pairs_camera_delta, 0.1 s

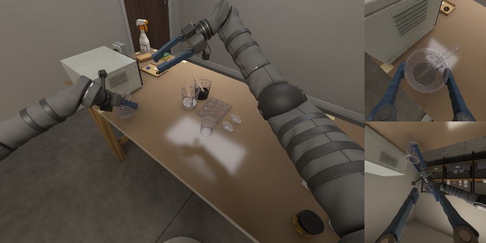R -79 -206 543, -84 51 16, 41 80 -43, 40. L -276 -77 726, 7 5 100, 99 8 -7, 106. Camera 1427, 0 -69 -73

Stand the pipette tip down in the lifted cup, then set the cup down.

L: position x=+0 y=+0 z=+0
